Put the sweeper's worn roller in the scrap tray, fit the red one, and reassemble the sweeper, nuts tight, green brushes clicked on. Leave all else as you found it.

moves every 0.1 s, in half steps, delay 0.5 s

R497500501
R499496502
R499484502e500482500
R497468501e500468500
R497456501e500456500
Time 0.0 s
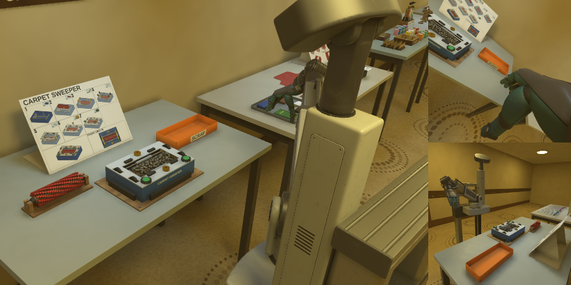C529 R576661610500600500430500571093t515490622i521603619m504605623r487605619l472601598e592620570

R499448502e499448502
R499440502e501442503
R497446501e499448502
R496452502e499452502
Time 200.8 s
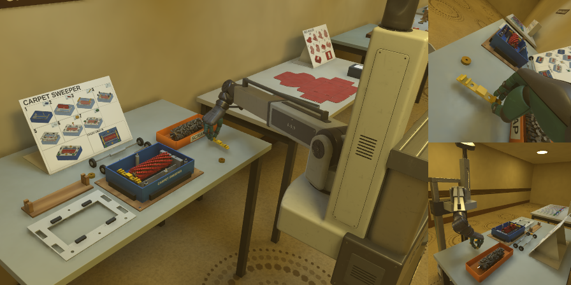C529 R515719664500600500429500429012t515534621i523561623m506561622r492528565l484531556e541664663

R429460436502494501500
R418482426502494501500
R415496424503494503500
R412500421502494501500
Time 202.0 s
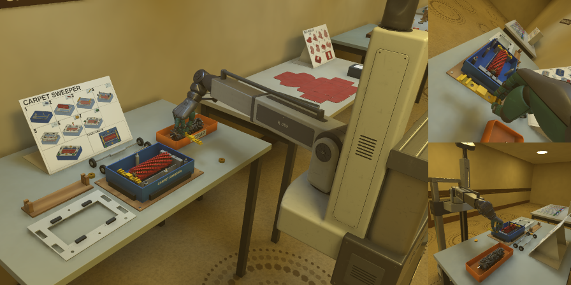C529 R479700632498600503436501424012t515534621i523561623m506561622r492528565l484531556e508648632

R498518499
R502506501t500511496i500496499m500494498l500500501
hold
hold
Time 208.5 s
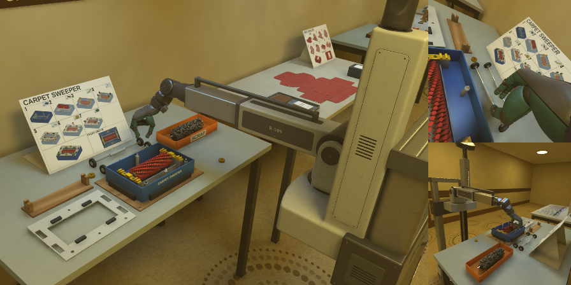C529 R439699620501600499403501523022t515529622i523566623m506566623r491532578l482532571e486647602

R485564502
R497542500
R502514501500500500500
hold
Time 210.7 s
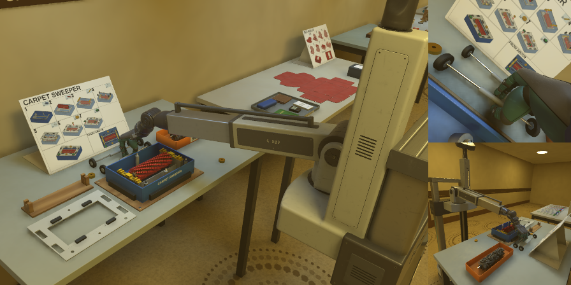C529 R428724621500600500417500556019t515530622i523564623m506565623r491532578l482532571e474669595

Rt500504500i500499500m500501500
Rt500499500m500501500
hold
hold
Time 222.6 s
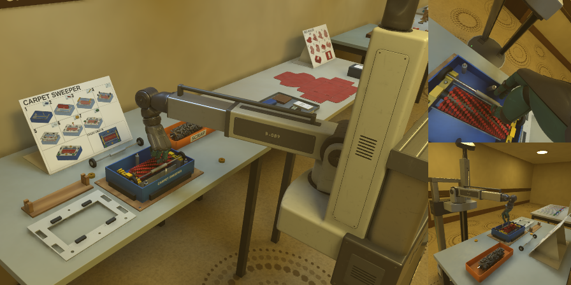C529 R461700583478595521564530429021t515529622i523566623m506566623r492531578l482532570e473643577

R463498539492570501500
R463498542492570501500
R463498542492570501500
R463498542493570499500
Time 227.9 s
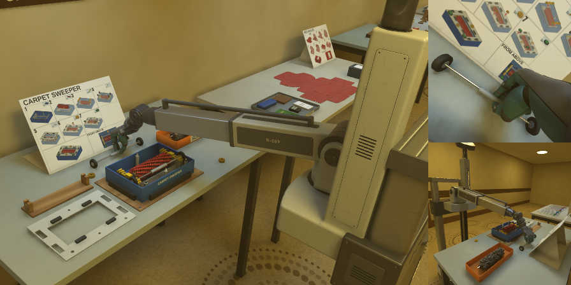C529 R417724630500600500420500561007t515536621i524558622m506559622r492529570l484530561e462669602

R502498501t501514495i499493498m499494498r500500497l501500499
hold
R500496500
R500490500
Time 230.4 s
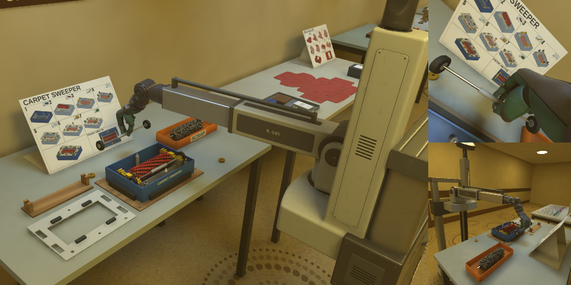C529 R431697616510599491423514562007t514536621i523557622m506559622r492528564l484531556e472642591

R505538497
R502520501
R500508503t503513495r499501499
hold
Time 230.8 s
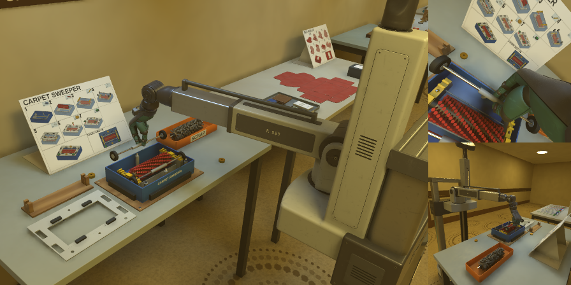C529 R447700599523595478428532562007t514536621i523557622m506559623r492528564l484531556e480644583

hold
hold
R500502503502500501500
R500508503504500501500
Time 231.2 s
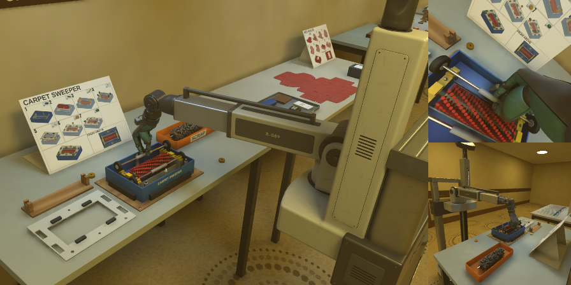C529 R448707598525594477429534561007t514536621i523557622m506559623r492528564l484531556e480649582

R500510503
R499510502
R499508502
R500506503
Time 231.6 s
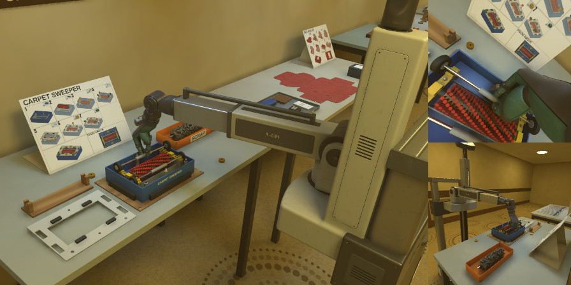C529 R448707598525594477429534561007t514536621i523557622m506558622r492528565l483531556e480649582

hold
hold
hold
R500498500501500498500
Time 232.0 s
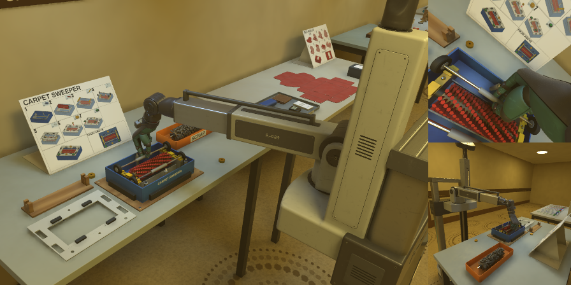C529 R448709598524595479429532562007t514536621i523557622m506558622r492528565l483531556e480651582

R500498500501498498500
R500500500503498500500
R502502501
R502504501
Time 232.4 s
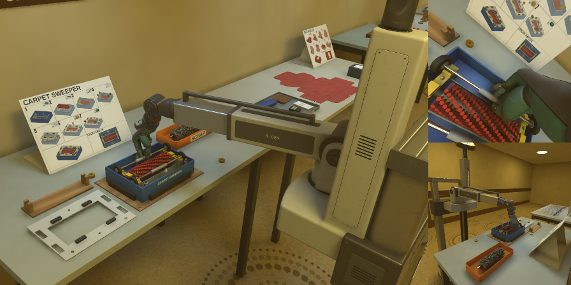C529 R448710598524595479429532562007t514536621i523557622m506558622r492528565l483531556e480651582

R500506503
R500506503t501513496m500493497r500501498l500500501
R500506503
hold
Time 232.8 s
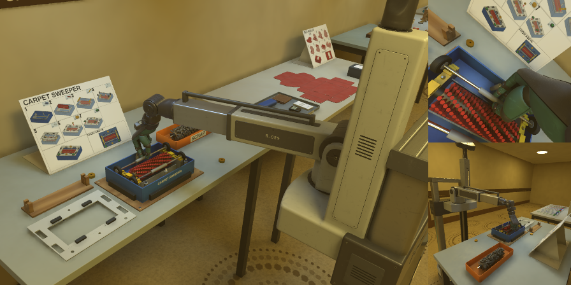C529 R448710598525595480428532562007t514536621i523557622m506558622r492528565l483531556e480652581

hold
R500500500
hold
hold
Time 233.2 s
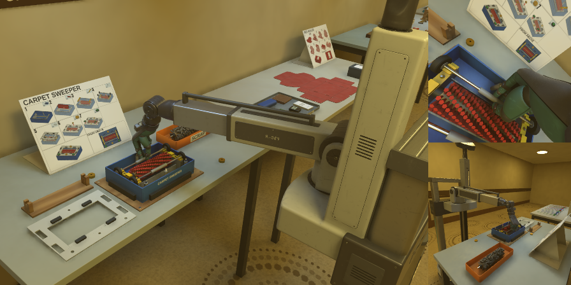C529 R448712598525595480428532562007t514536622i523557622m506558622r492529564l483531556e480653581

hold
R502500501t502510497i499495499m500495498
Rt501503499i500498500m500498499r500500499
Rt500499500i500501500m500501500r500500501l501500500
Rr499500500l499500500
Rt500499500r500500499l499500500
Rt500498500i500501500m500500499r500500499l501500500
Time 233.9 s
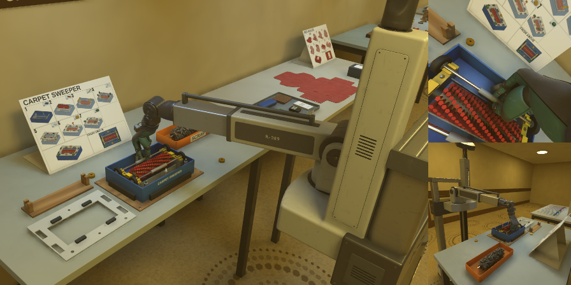C529 R448712598525595480428532562007t514536622i523557622m506558623r492529564l483531556e480653581

Rt500495500i500502500m500503499l501500500
Rt500494500i500503500m500504499
Rt500493500m500503500
Rt500493501m500500501
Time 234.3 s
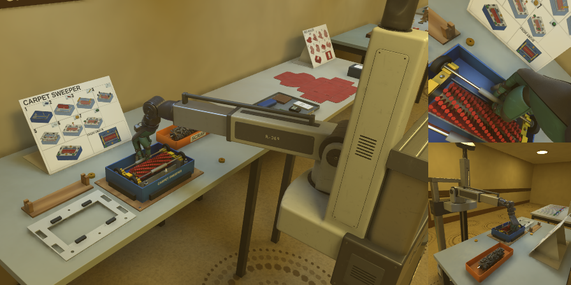C529 R448712598525595480428532562009t514535622i524559622m506560623r492529564l482531556e480653581

Rt500493502i500503501
R500498503t500493502m500499500
R499492504t500492503i500504501
R497484503i500501500
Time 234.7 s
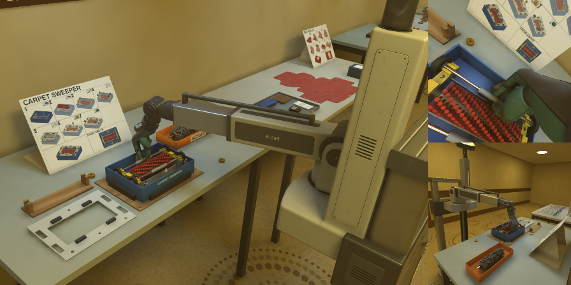C529 R448712598525595480428532562013t514534620i523560622m506564622r492529564l483530556e480653581

R497476503t499494502
R499468504t500499500r500500502l500500502
R499462504t501504499r500499505l501499505
R500462503t501505499i500501500m500501500r499501509l500501507
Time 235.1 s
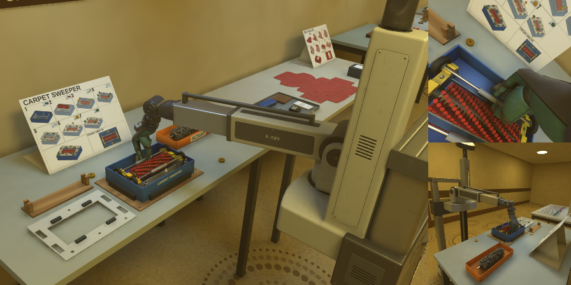C529 R448711598525595480428532562017t514531621i523563623m506563623r492529564l483530556e479652581

R502466501r499501508l500502510
R502482501
R499494502r500501503l500501506
Rr500501503
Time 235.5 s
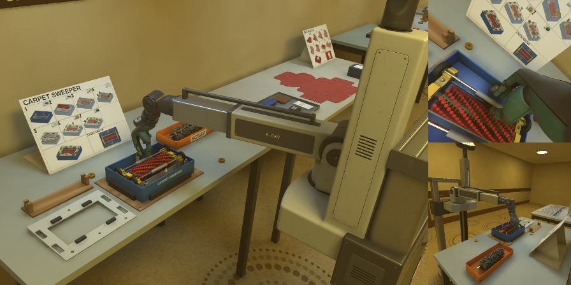C529 R447703599525595480428532562020t514528622i523563623m506563622r492528568l483530559e479647581

hold
Rr500501501l500501502
Rt500496501i501506501m500502501r500501502
Rt500484503i500519501m500513503r499503514l499501505
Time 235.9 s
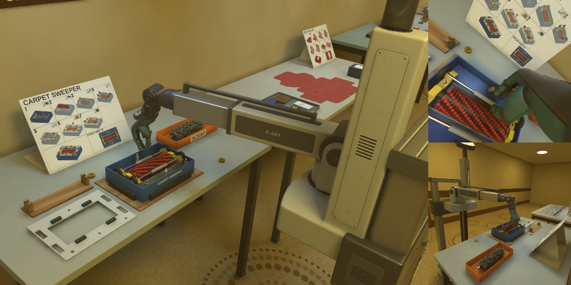C529 R448700598525595480428532562018t515530622i523564623m506564622r491530575l482532567e479643581

Rt500470502i499531499m499527503r497521534l497509522
Rt500466499i497532496m498530501r496554541l491538535
Rt501475497m498528497r497569525l491563523
Ri499510497r499551506l493557505
Rr500524497l498530495
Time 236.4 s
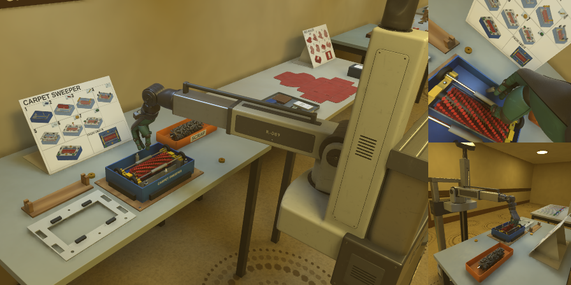C529 R447700598525595480428532562029t514525623i524571624m506568624r491532582l482533571e479643581

Rr500508498l500509496
R498500499t500501500i500498501m500498500r500500499l500503499
R486500480503498500500t500505500i500495502m500494501r500495500l499500500
R469498457506498500500t500509500i500492502m500491500r500491500l500497502
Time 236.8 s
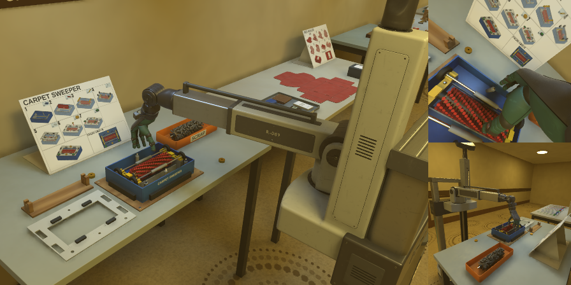C529 R447700598525595480428532562093t515491622i521603619m504604623r487601621l472595601e479643581

R448496431510498501500t500510500i500491502m500489500r500490500l500494503
R436496415513496501500t500511500i500491502m500489500r500490499
R430496407516494500500t500511500i500493502m500489500r500490499l500494503
R431498406514496502500t499509500i500492501m500495500r500496500l500493503
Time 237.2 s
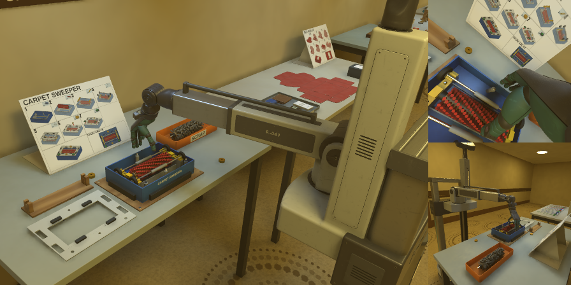C529 R446700597525595481428531562093t515492622i521601620m504603623r487602620l472599600e478643579

R431498406513496501500t499502500m500495500r500496500l501493503
R429496404513496501500i500496500r500497500l501497501
R428496406514494502500t500499500l500498501
R431498406514494502500t500502500
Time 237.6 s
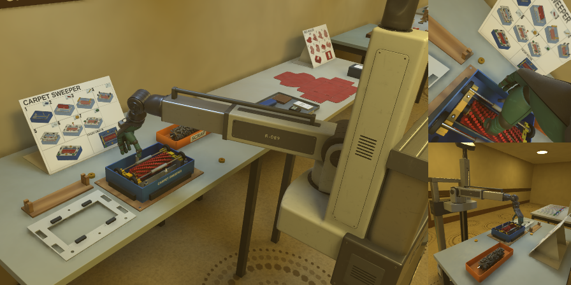C529 R433699580526596491426525562069t516506622i521590623m504589623r487589619l472593603e467643561

R433506407517494502500i500498500m500499500
R436518412517494502500t501508499i500495500m500497499
R448544431t500501500i500501500m499500500
R464568453i500502500m500501500
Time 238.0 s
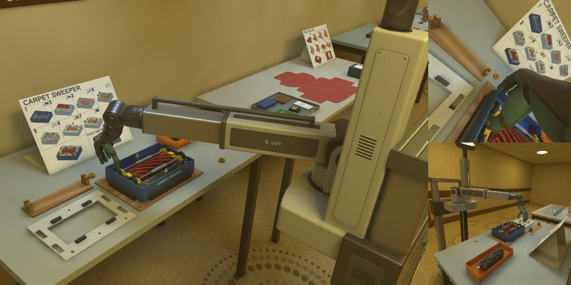C529 R418699559525597502424518562061t515508622i521584623m504584623r487585619l472587605e453643539

R481574479
R495562493
R500536500
hold
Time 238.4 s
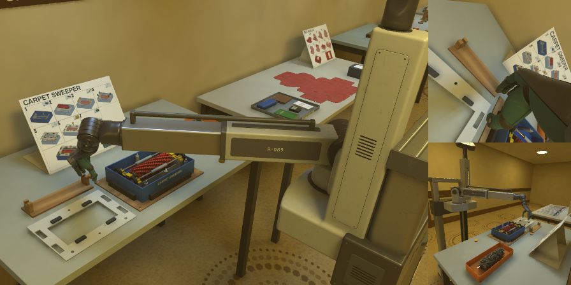C529 R405703541525596514422511561053t515513622i521581623m504582623r487585619l472586605e441649518

hold
R500500503
hold
hold
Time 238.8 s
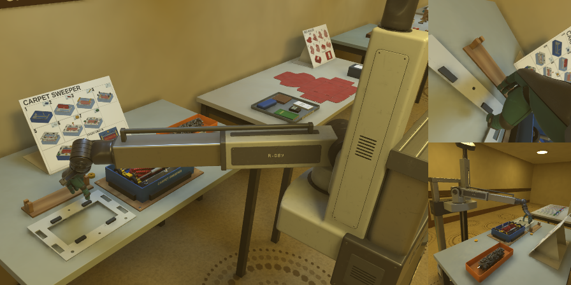C529 R402716538524596514422511561058t515511622i521584623m504584623r487585619l472586605e439660516

R500500503502500501500
hold
R500500503500500500500
hold
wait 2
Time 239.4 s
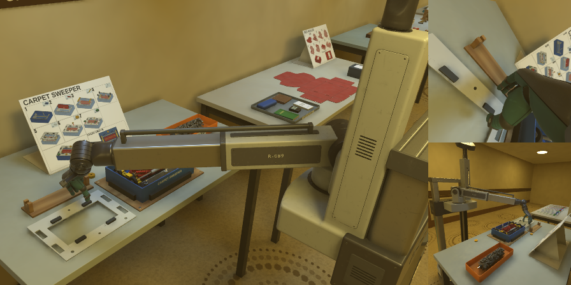C529 R402716538524596514422511561058t515511622i521584623m504584623r487585619l472586605e439661516

R500524500500498500500
R501546498502496501500
R501542498
R502522501
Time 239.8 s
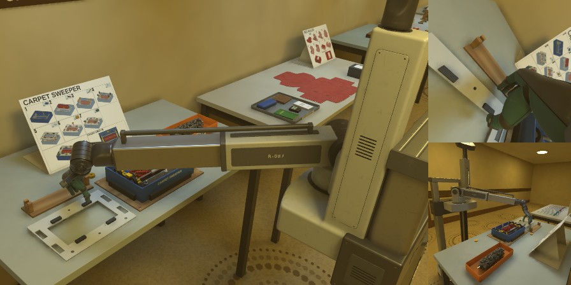C529 R402716538524596514422511561058t515511622i521584623m504584623r487585619l472586605e439661516

R500510503
hold
hold
Rt500504500i500496500m500497500r500496500l500497501
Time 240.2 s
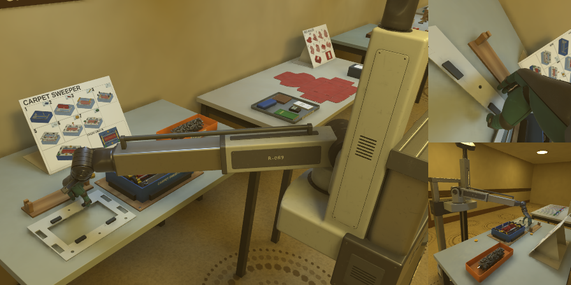C529 R402723537523596515420510560058t515511622i521584623m504584623r487585619l472586605e439667515

Rt500508500i500493500m500493500r500493500l501494502
R502500501t500511500i500490500m500490500r500490500l501491502
Rt500509500i500489500m500489500r500489500l500490502
Rt500502500i500501500m500493500r500493500l500492501
Rt501504498i500497499m500500499r500497500l500497500
Rt502514496i499493499m500499499
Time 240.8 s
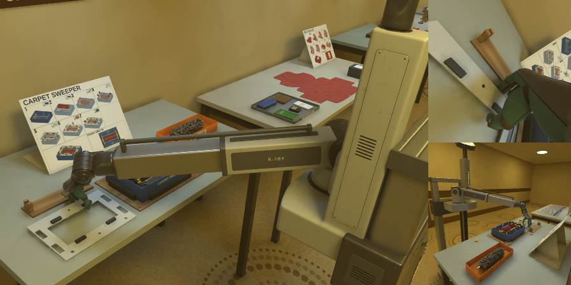C529 R402725537523596515420510560054t515513622i521582623m504582623r487583619l472584606e439668515

Rt502521494i499488498m500496498
Rm500494499
Rt502522494i500484498m500490498r500498500l500498500
Rr500496500l500496500
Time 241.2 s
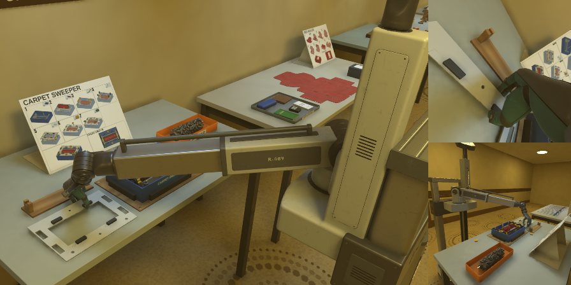C529 R402725537523596515420510560043t515517623i521576623m504574624r487571619l472573608e439668515

hold
hold
R500494503498500499500
R500490503497500497500
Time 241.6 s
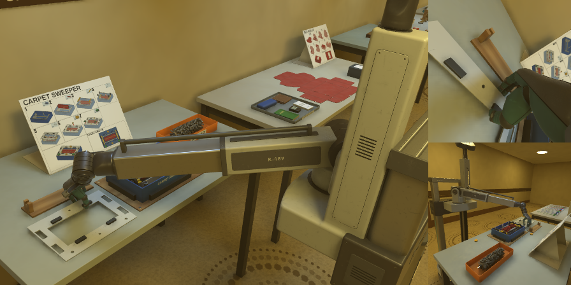C529 R402725537523596515420510560040t515520621i521575623m504575623r487571619l472573607e439668515

R500484503495500496500
R499480502494498495500
R499476502492498493500
R499470504492500493500
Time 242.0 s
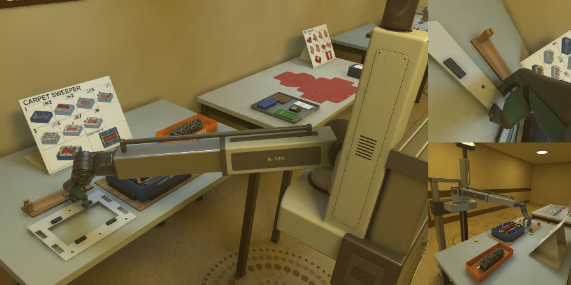C529 R402724537524596515421510560039t515520622i521574623m504574623r487567619l472569607e439668515

R500464503
R500464503497500497500
R500476500
hold
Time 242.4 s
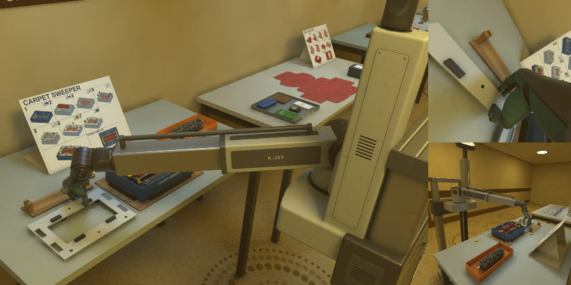C529 R402721537526596512420515559039t516519622i521574623m504574623r487567619l472569607e438664517

Rt500523493
hold
R500494503
R502476504
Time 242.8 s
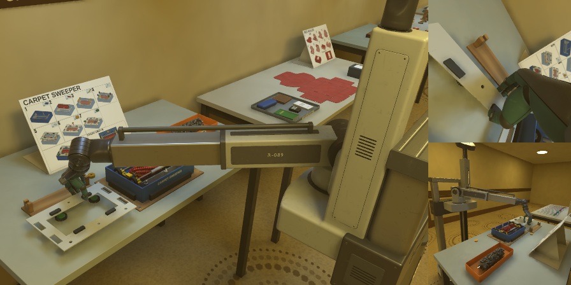C529 R402715538529595510421518558039t516519622i521574623m504574623r487567619l472569607e437658518

R505452510
R516434527
R527428548
R543448572
R554472590t499523493
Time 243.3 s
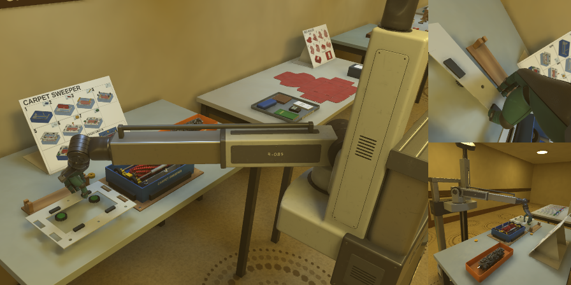C529 R402712538529595510421518558039t516520622i521574623m504574623r487567619l472569607e437656518

R561490601
R562496602r500498500
R562498602
R561500603
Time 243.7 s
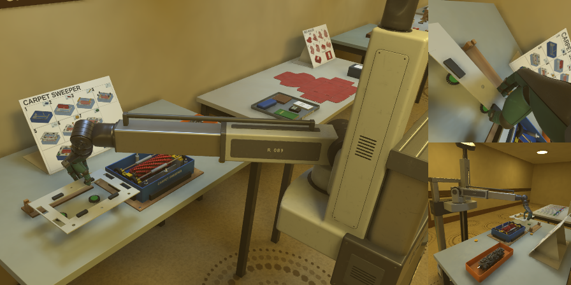C529 R406700545529595510421518558039t516520622i521574623m504574623r487567619l472569607e442644526

R561500603
R562498602
R564498603500500500500
R562498602
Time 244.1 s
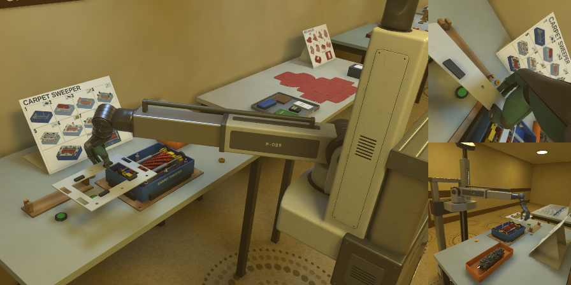C529 R419698566529595509421518558039t515520622i521574623m504574623r487567619l472569607e455643545

R561500598
R556502591
R542512568
R526524541
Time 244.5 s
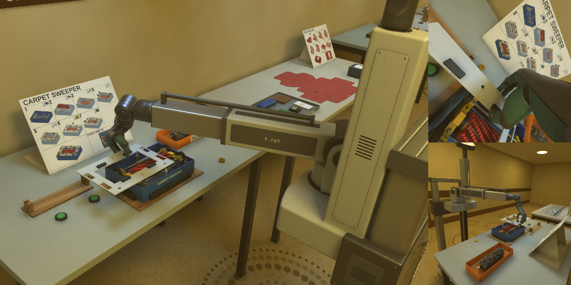C529 R433698588529595509421518558039t515520622i521574623m504574623r487567619l472569607e467644563

R510522519
R502512507
hold
R500500500
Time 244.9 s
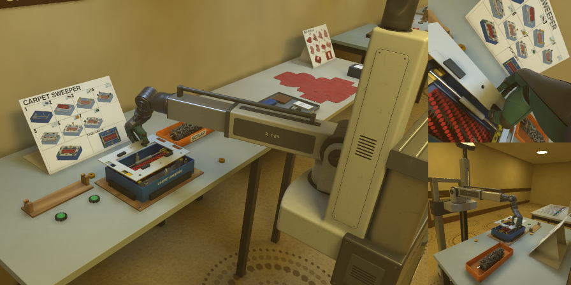C529 R446699609528595509421518558039t515520622i521574623m504574623r487567619l472569607e478645579

R502500501500500500500
hold
hold
hold
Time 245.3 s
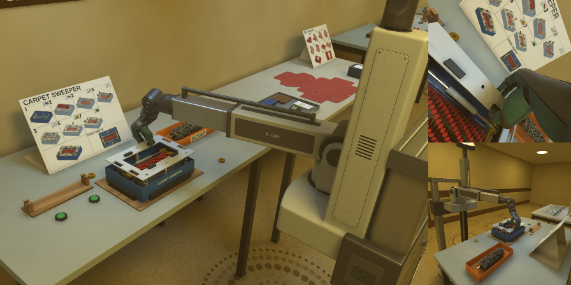C529 R447703611529595510421518558039t515520622i521574623m504574623r487567619l472569607e479648581

R498508499500502500500
R498514499502502501500t499522494r501497499
R498512499
hold
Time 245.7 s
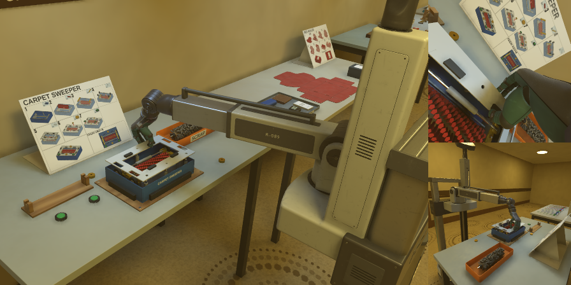C529 R447703611528595510421517558039t515520622i521574623m504574623r487567619l472569607e479648580

hold
hold
R503498503498502499500
R505500504
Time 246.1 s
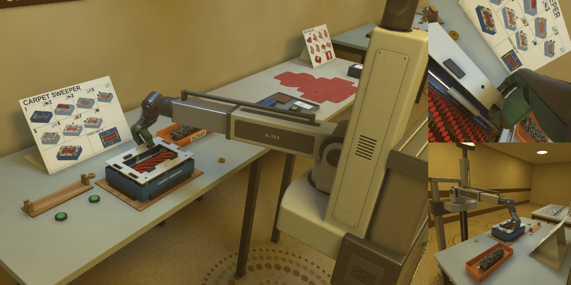C529 R447705611528595511421516559039t515519622i521574623m504574623r488567619l472569607e479650579

R502504504498502499500
R500508503
R500508503
R502508501
R502508501
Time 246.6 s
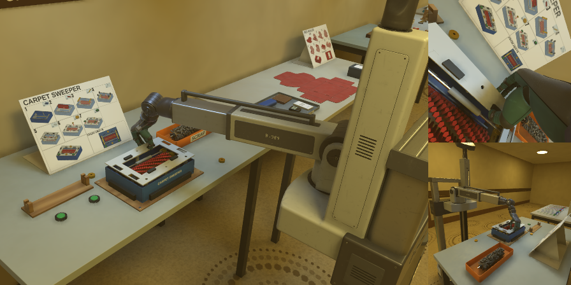C529 R447705611528595511422517560039t515519622i521573623m504573623r488567619l472569607e479650579

R502508501
R500506503
hold
hold
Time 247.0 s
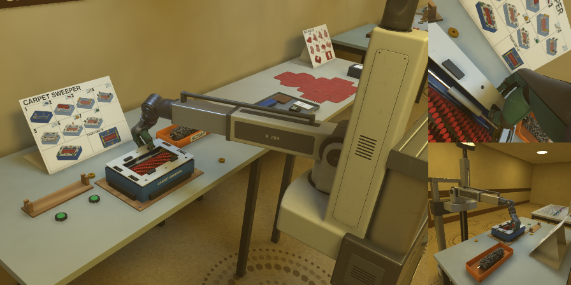C529 R447707611529595510422517560039t515519622i521573623m504573623r488567619l472569607e478652580

hold
hold
hold
R503500500
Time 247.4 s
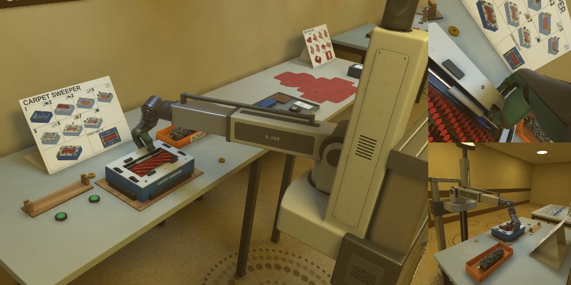C529 R447709611529595510422517560039t515519622i521573623m504573623r488567619l472569607e478653580

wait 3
Rt500512498i500493499m501496499r500499500
Rt501500500i500501500m500501500r499500500
Rt500499500r500501500l500501500
hold
Rt499499500i500501500m500501500r501502500l500502500
Rr500502500l500502500
Rt500496500i500504500m500505500r500506500l500505500
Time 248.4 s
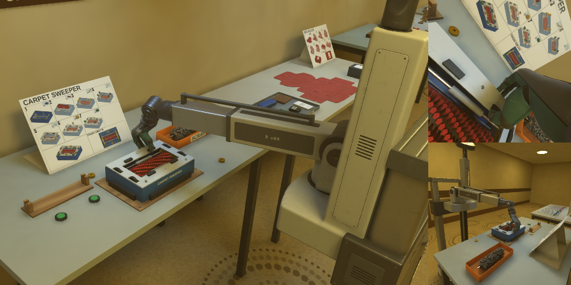C529 R447709611528595510422517560041t515518622i521574623m504574623r487567619l472569607e479653580

Rt500494500i500508500m500508500r500512500l501508499
Rt500494500i500509500m500507500r500514500l501512498
Rt500497500i500505500l500510498
Ri500501500
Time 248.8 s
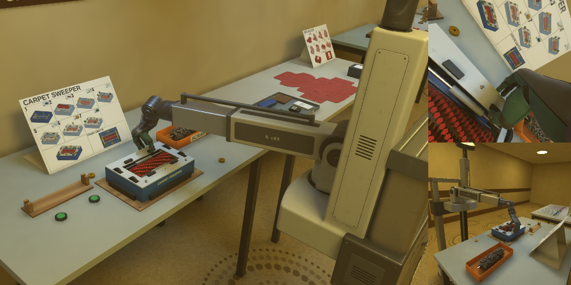C529 R447709611529595510422517560044t515517622i521576623m504576623r488569619l472571607e479653580

Ri500499500
R499496502
R499490502
R502480501
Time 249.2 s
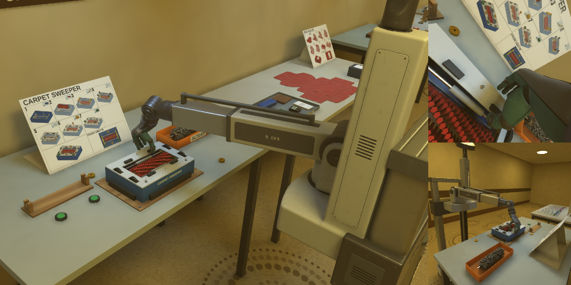C529 R447709611529595510422517560058t515511622i521585623m504584623r488583619l473584606e478653580

R502468501
R500462503
R500460503
R500468503
